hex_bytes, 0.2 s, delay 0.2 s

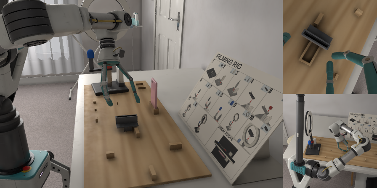R -108 377 809, 9 91 -41, -97 -1 -23, 68, tips 0 -98 199, 10 5 200, -10 6 199. Base. Camera 476, 0 39 92, 100 0 0

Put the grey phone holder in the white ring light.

7F980882081082A7F99C38008008008008008008008008007FF7FC800
